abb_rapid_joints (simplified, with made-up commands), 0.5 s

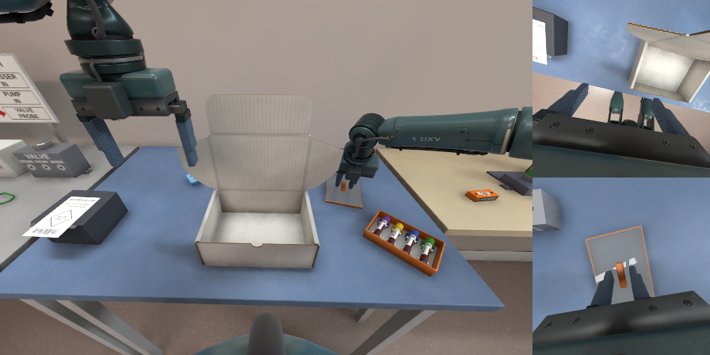R joints 109 38 -121 87 -90 64 65, 581 -243 877, 29 -9 -95, -28 -96 0, 28. L joints 137 44 -106 107 -54 97 -119, 377 178 1094, 0 0 -100, 0 -100 0, 110. Torso joints 310. Base. Head 0 37. Camera 116 0 1252, 80 0 -60, 0 -100 0
T_ROB_R: MoveAbsJ [109.4,37.7,-121.4,87.0,-89.8,63.9,64.8], v10, fine, tool0;
T_ROB_R: g_MoveTo 28.3;
T_ROB_L: MoveAbsJ [136.6,43.6,-106.3,107.0,-53.8,96.9,-119.2], v10, fine, tool0;
T_ROB_L: g_MoveTo 110.0;
Set_torso [309.9];
Set_base [0.0,0.0,0.0];
Set_head [0.1,37.2];

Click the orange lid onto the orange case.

T_ROB_R: g_MoveTo 8.3;
Set_base [0.0,0.1,0.0];
